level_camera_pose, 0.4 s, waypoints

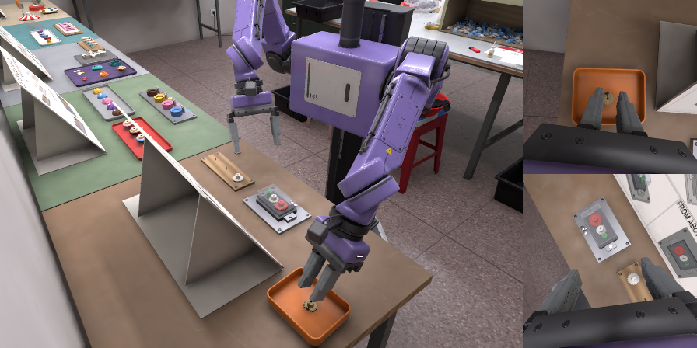R -20 472 791, 12 91 -40, -96 0 -28, 94. L 81 544 415, -39 89 -24, -52 0 85, 24. Base. Camera 601, -1 58 81, 100 2 0
R495618448512591460404500472094 L520636354461589476448500585024 B500500500

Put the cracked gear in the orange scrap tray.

L532622364460589476448500585093
